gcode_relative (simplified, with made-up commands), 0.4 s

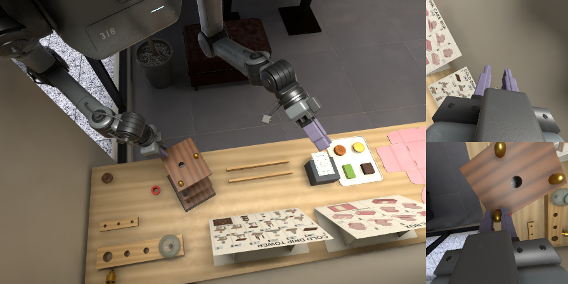R 218 -97 355, 13 23 -96, 87 -50 0, 19. L 570 212 605, 96 -7 -28, 13 -76 63, 26. Base. Camera 597 -172 1164, -33 27 -90, 62 78 0

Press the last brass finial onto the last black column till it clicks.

T1 G91 G1 X0.6 Y0.9 Z-4.1 A0.0 B0.0 C0.0 S8.9
